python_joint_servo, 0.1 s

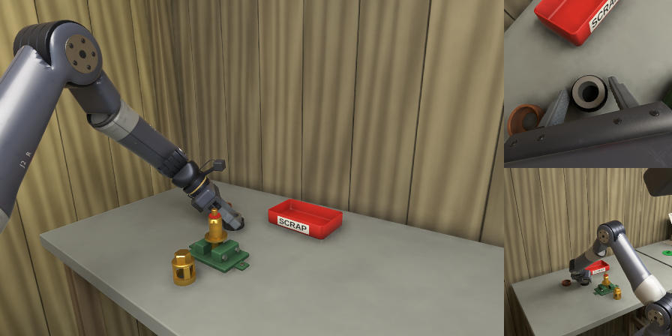R joints 1 49 79 -56 43 -84, 636 -133 23, 33 -56 -75, -85 -53 2, 67. Torso joints 446. Base. Camera -58 -477 374, 89 37 -27, 37 -93 -3
arm.servo_j([0.016, 0.854, 1.380, -0.970, 0.745, -1.464])
arm.gripper.move(0.067)
torso.move(0.446)
base.move(0.000, 0.000, 0.000)

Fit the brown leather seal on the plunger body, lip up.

arm.servo_j([0.018, 0.848, 1.385, -0.966, 0.738, -1.464])
